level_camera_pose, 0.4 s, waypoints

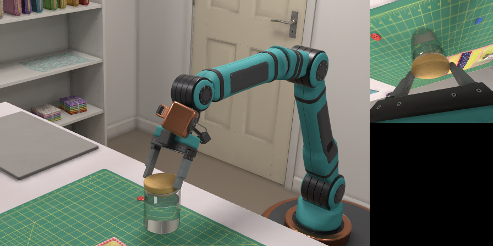R -29 649 1192, -29 83 -47, 76 -10 -64, 88. Camera 783, 1 39 92, 100 -4 0
R493662548471583453576490436088

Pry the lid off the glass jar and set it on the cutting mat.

R493655548468584456576495435078
